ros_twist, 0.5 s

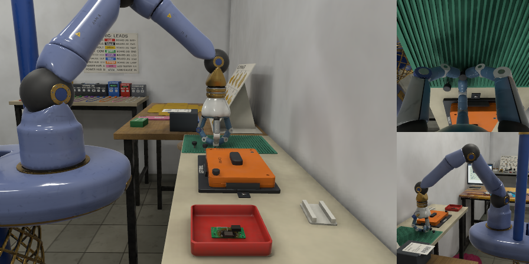R 463 197 813, 1 0 -100, 87 -50 1, 13, tips 0 -15 133, 12 7 133, -13 7 133. Base. Camera 398 -673 1047, 1 98 -22, 100 -1 1

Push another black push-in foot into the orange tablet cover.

twist: {linear: {x: 0.000, y: 0.000, z: 0.000}, angular: {x: 0.00, y: 0.00, z: 0.00}}
gripper: {position: 0.000}
thumb: {thumb_x: 0.000, thumb_y: 0.006, thumb_z: -0.002}
index: {index_x: -0.006, index_y: -0.004, index_z: -0.005}
middle: {middle_x: 0.006, middle_y: -0.003, middle_z: -0.003}
cmd_vel: {linear: {x: 0.000, y: 0.000}, angular: {z: 0.000}}
